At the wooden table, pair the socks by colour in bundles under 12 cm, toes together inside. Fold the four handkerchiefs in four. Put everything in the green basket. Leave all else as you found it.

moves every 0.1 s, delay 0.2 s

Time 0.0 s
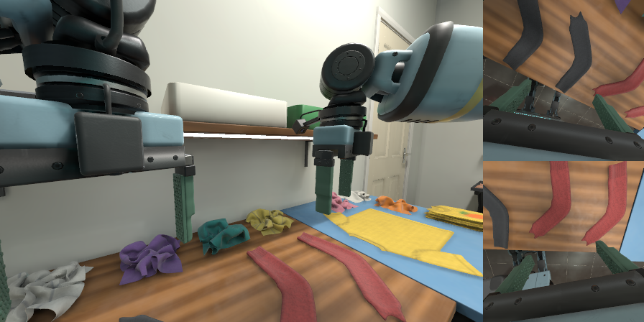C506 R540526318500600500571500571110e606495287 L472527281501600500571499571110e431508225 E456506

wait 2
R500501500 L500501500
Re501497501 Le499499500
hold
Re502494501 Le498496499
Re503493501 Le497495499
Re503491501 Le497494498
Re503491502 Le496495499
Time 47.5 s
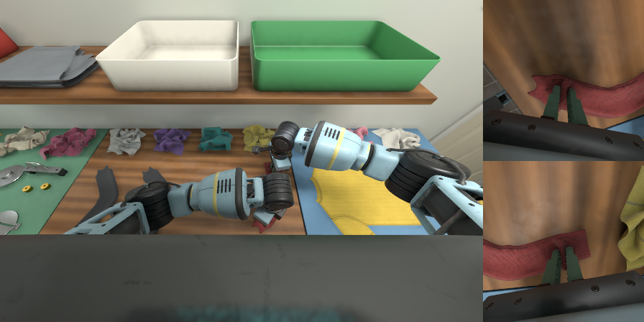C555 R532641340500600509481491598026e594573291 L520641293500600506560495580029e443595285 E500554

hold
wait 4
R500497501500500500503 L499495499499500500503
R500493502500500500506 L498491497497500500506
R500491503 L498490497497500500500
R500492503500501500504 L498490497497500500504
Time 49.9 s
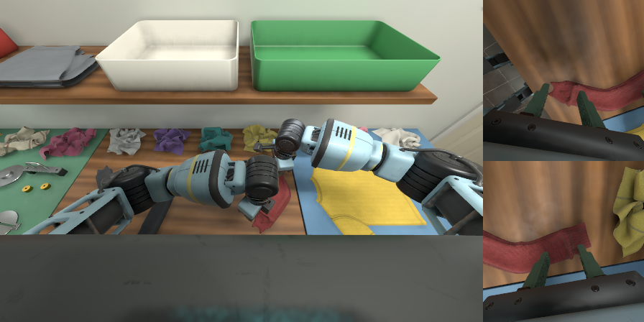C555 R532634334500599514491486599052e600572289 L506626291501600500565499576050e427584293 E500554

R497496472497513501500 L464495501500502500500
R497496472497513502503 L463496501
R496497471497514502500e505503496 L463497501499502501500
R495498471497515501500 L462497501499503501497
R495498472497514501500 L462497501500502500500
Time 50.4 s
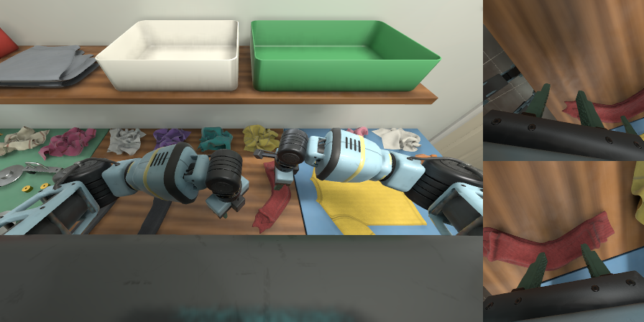C555 R531631319500599510515490598061e603574286 L486623292501600500568499574047e407580290 E500554

R495498473497513501503 L462499501500502500500
R494499475497512501500 L463500501500503500500
R493501477497511501500 L463500502500503500500e465486481
R492504478498509500500 L463500502500502500500
R490506479498509500500 L463499503500502501500
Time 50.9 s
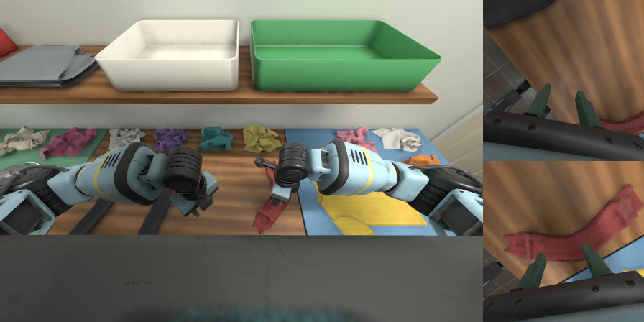C555 R528630304500600505539496592064e603578283 L466622292501600500571500570044e387575281 E500554

R488509479498509501500 L463500503500503501500
R487510481498508500500 L464500503500503500497
R488510484498507500500 L468500503500503500500
R488509487498506500500 L472500503500503500500
R491508490499504500500 L479500502
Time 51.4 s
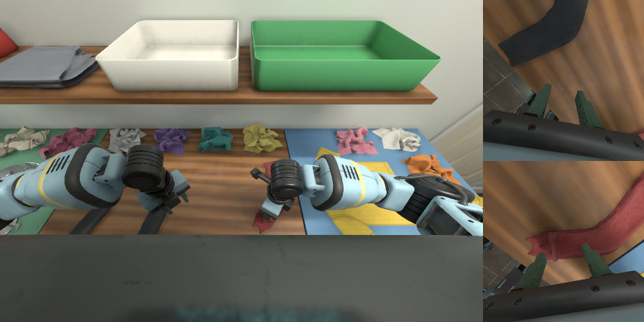C555 R522635293500600501554499584064e598585282 L446622294500600500575500566041e371567268 E500554

R494506493500502500500 L486500501500501500500
R497503496 L492500501
hold
hold
hold
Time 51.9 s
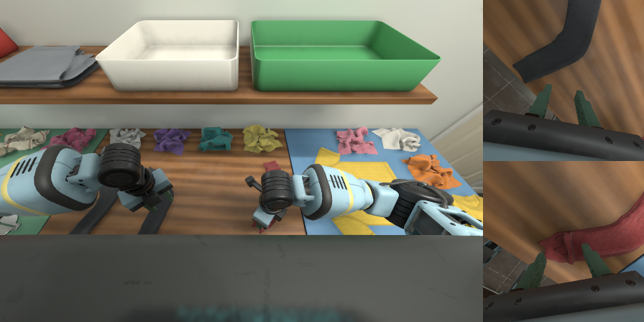C555 R518638289500600500559500581064e595587282 L437622295501600500577500564041e366565263 E500554

R501504502
R501507503499501500497
R501509503
R500508502
R500505501
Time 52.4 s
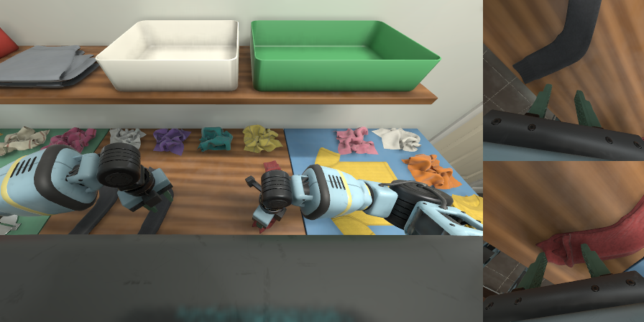C555 R519640291500600499559501581061e595588281 L437622295500600500577500564041e366565263 E500554

hold
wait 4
R500502500
R500503500
R500503500
R500503500
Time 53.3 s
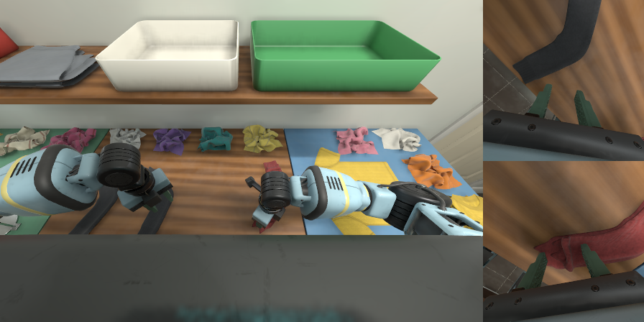C555 R519642291500600499559501580061e595589281 L437622295500600500577500564041e366565263 E500554

R500503500
R500503500
hold
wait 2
R501503501500500501492
R502503502
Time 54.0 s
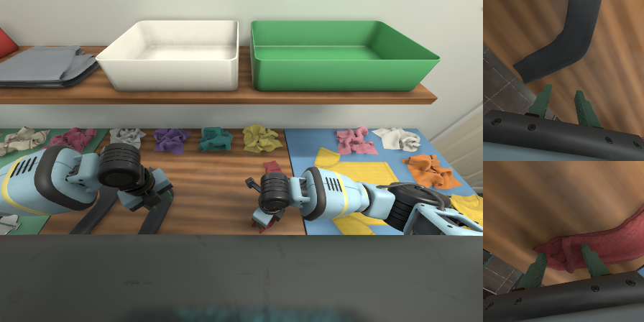C555 R519643291500600500559500580061e595589281 L437622295500600500577500564041e366565263 E500554

R503502503499500500490
R503502503499500500492
R503503503499500500490 L500500500
R503503503
R503503504500500500490
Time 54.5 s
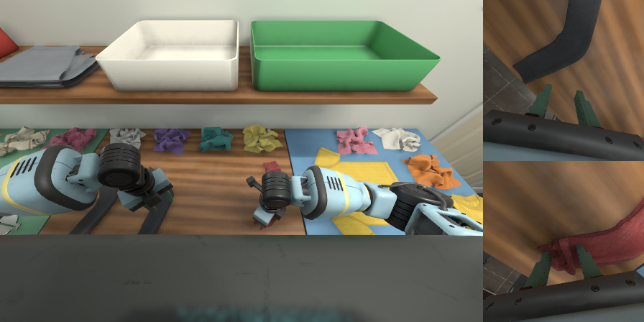C555 R520643292500600500559500580040e596588281 L437622295501600500577500564041e366565263 E500554

R504503505500500500500
R504503503499500501493
R504503504
R503503503499500500492
R504503504
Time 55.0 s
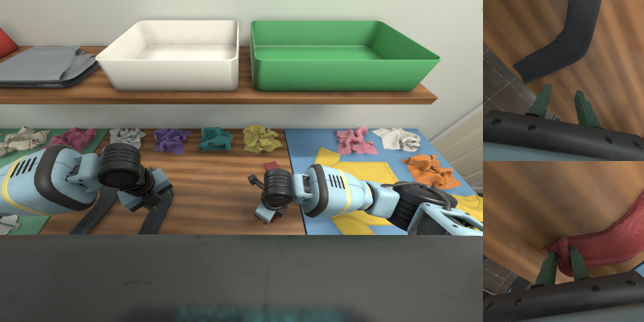C555 R521643294499600500559500581023e597588280 L437622295501600500577500564041e366565263 E500554

R503503503500500500494
R504503504
R503502503499500500495
R503503503
R503503502
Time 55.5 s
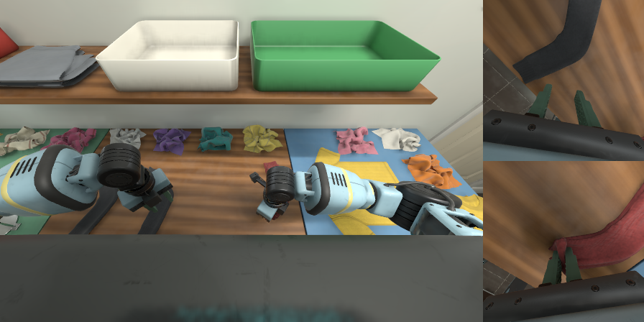C555 R522643296499600500559500581006e598587280 L437622295501600500577500564041e366565263 E500554

hold
hold
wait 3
R502499502500500499500
R503494503501499499500
R503489505501498499500
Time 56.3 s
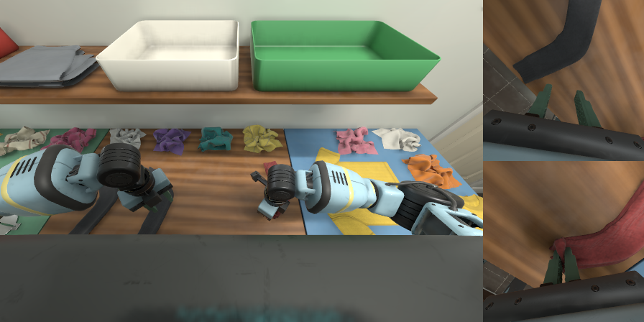C555 R523643296499600499559501581006e598587281 L437622295500600500577500564041e366565263 E500554

R504486506500497499500
R505485507500496500500
R506486508500495500500
R508488509500493500500
R509489512500492500500
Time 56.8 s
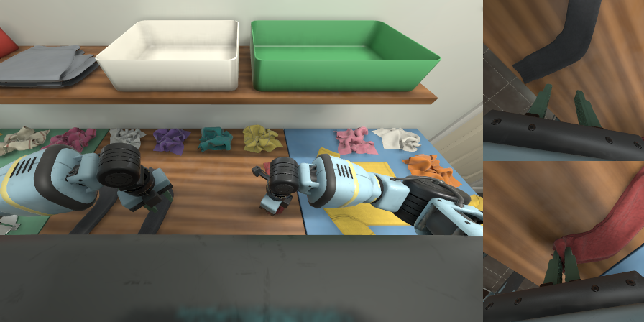C555 R525636300500600500555500584006e600582282 L437622295501600500577500564041e366565263 E500554

R510490514500490500500
R511492515500488500500
R511494515500487500500
R510495516500486499500
R508497517500486499500
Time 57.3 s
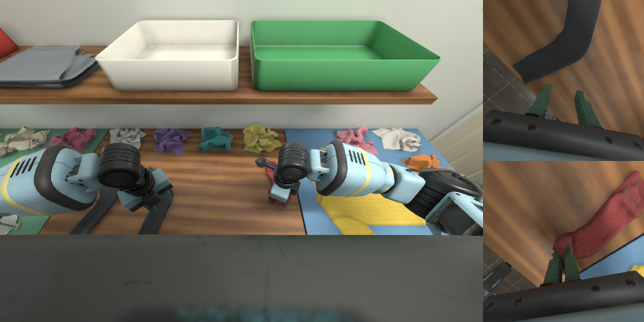C555 R530631306500600500538500592006e604577283 L437622295500600500577500564041e366565263 E500554

R507500517500486500500
R506502517499486500500
R505504518498485500500
R503506518497485501500
R502507517497486501500
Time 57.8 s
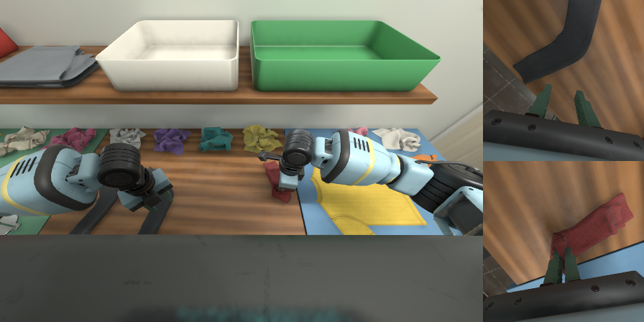C555 R534630316501600499512501599006e604573285 L437622295500600500577500564041e366565263 E500554

R501508515496488500500
R500509514494490500500
R499510511494492501500
R499510508494494501500
R498509506495496501500
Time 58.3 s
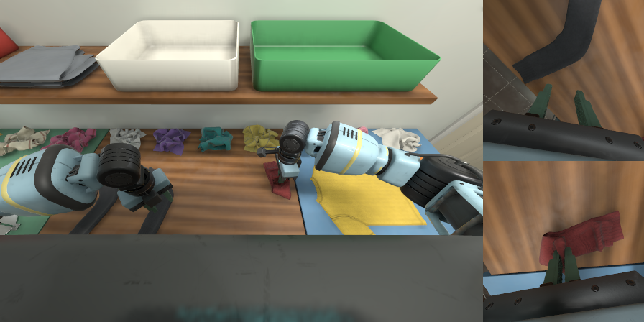C555 R535634324500600490489510599006e599573288 L437622295500600500577500564041e366565263 E500554

R498506504496497500500
R499503502
hold
hold
hold
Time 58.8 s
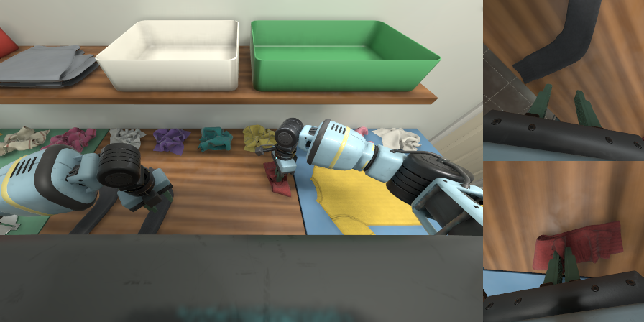C555 R534638327500599483483517597006e595574290 L437622295500600500577500564041e366565263 E500554

R500502499502500500500
R499504499504499500500
R499504498504499500500
R500504498503500501500
R500503499502500501500
hold
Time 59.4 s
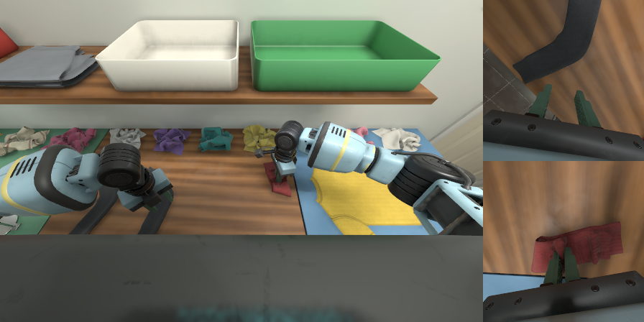C555 R534639326500599488483512598006e597575289 L437622295500600500577500564041e366565263 E500554

hold
R500500500500500500516
hold
hold
hold
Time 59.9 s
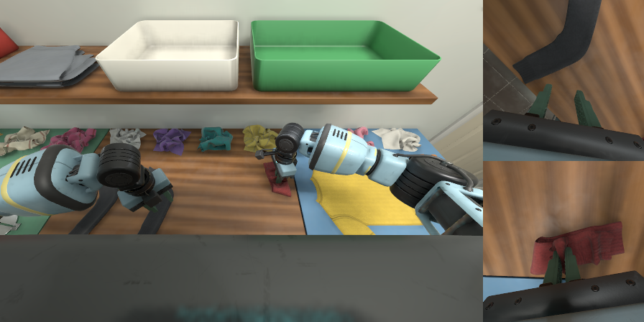C555 R534640326500599490483510598020e597575288 L437622295500600500577500564041e366565263 E500554

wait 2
R500495501503500500500
R500490502505500500503
R499486503507500500500e507491501
R500485503509500499503
R500487504508500499500
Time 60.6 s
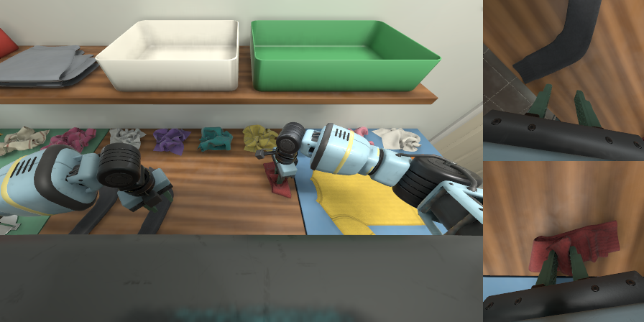C555 R534637327500600495483505598025e599573288 L437622295500600500577500564041e366565263 E500554

R499492505506500500500
R498497509505499500500
R498500514504499500500
R497502518503499500500
R496502520502499500503
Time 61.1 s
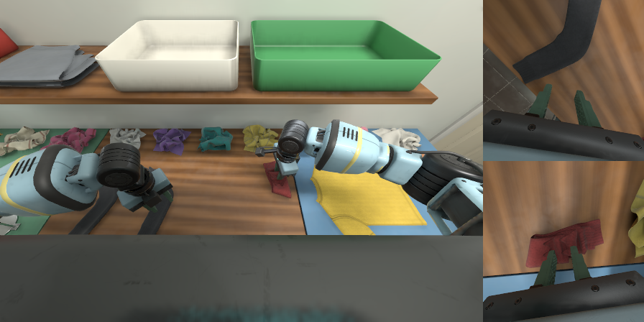C555 R533632330500600508482492598026e600571289 L437622295500600500577500564041e366565263 E500554

R495503519
R496503518
R497505515499500500500
R497507513497500500500
R497508511495500500500
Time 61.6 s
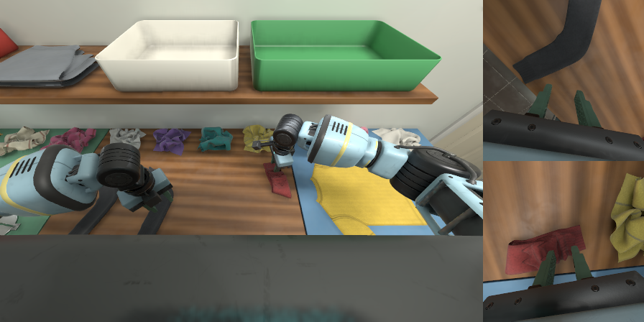C555 R531634340500600509481491598029e594571292 L437622295500600500577500564041e366565263 E500554

R497508509495500500500
R498507507496500500500
R499505504497500500500
R500502502498500500500
hold
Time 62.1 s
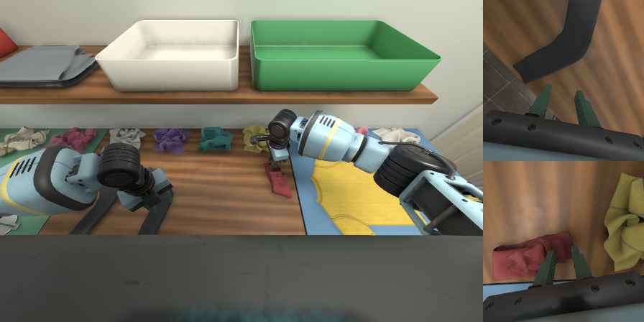C555 R530638346500600501481499598029e587572294 L437622295500600500577500564041e366565263 E500554

R500500500
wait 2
R500504499
R500507499
R500508499
R500507499
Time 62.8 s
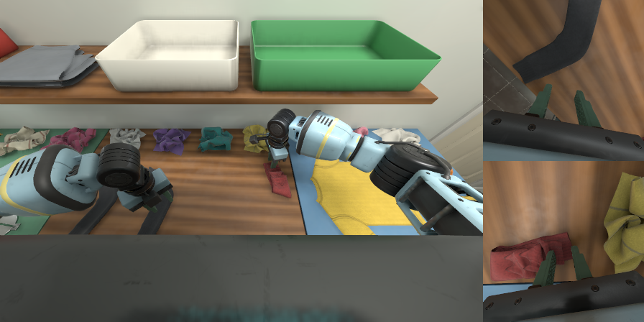C555 R530639346500600500481500598029e586573294 L437622295500600500577500564041e366565263 E500554

R500505499
hold
hold
hold
R500502500
R500503500
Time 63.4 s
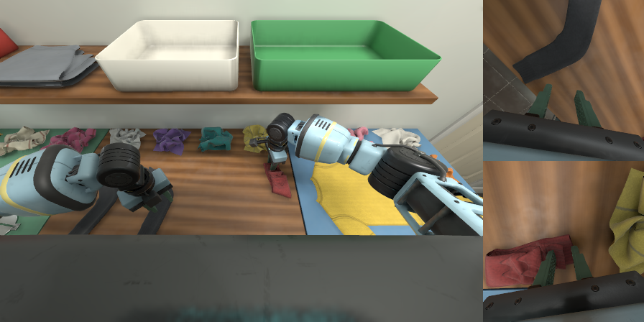C555 R530642345500600500481500598029e586574294 L437622295500600500577500564041e366565263 E500554

R500503500
R500503500
R500504500
hold
hold
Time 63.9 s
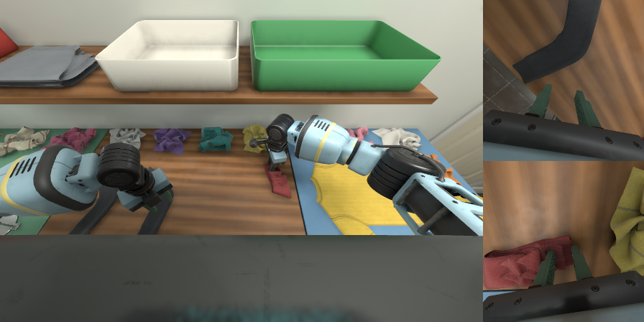C555 R530643346500600500481500598029e585574294 L437622295500600500577500564041e366565263 E500554

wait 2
R500503499501500500494
hold
R501503500500500500496
hold
R500503500500500500495
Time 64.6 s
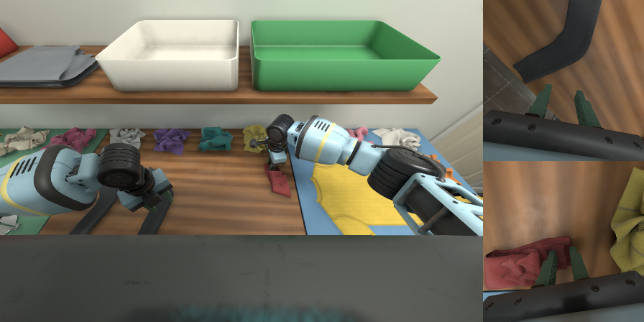C555 R530643345500600500481500598019e586574294 L437622295500600500577500564041e366565263 E500554

hold
R501503500500500500495
hold
R500503500501500500497
hold
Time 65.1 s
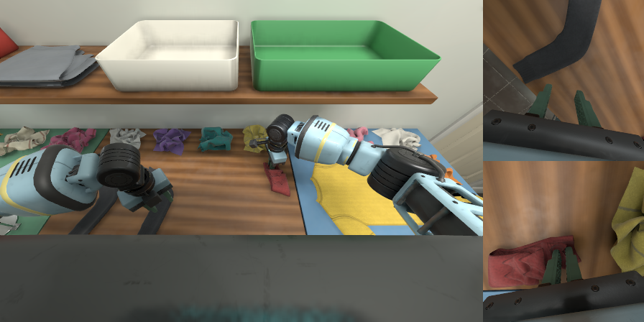C555 R530643345500600500481500598010e586574294 L437622295500600500577500564041e366565263 E500554

R501503500500500500500
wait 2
R501503499
hold
R500503500500500500495
hold
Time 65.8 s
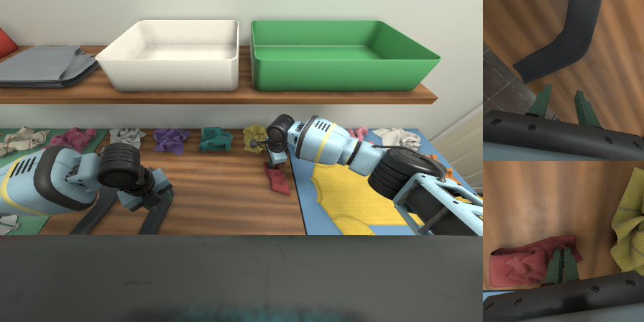C555 R530642345500600500481500598005e586575294 L437622295500600500577500564041e366565263 E500554

hold
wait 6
R501501500501500500500
R501498499502500500500
R501494499503500500500
R501491498505500500500
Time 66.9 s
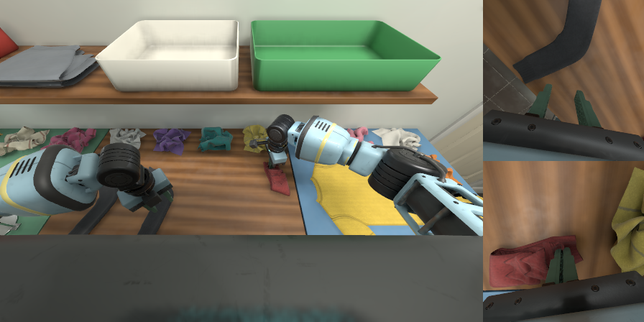C555 R530642345500600501481499598002e587574293 L437622295500600500577500564041e366565263 E500554

R501489498506500500500
R501489497506500500500
R501490496506500500500
R502491495507500500500
R502491494507500500500
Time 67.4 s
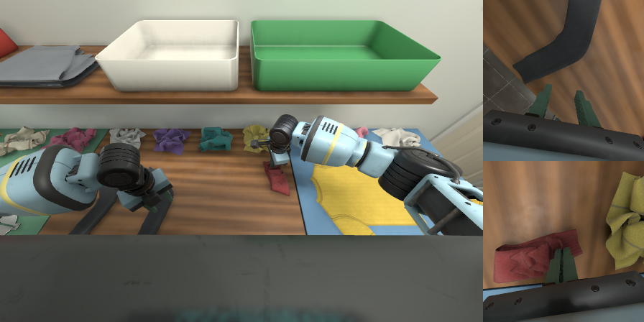C555 R531637343500599511481489598002e593573292 L437622295501600500577500564041e366565263 E500554

R502492492507500500500
R501494492507500500500
R502495493507500500500
R501496494505500500500
R501497496503500500500
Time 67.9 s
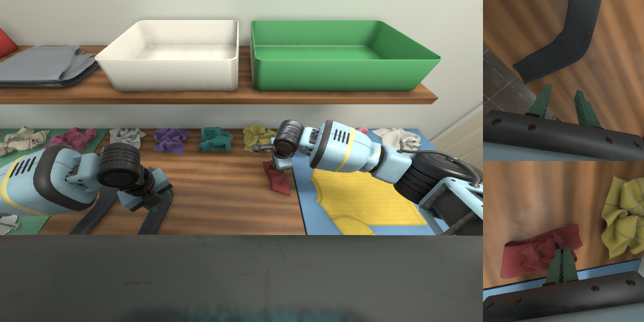C555 R532633340500597525481476595002e599572289 L437622295501600500577500564041e366565263 E500554

R500499498
hold
hold
hold
R501500498502500500500
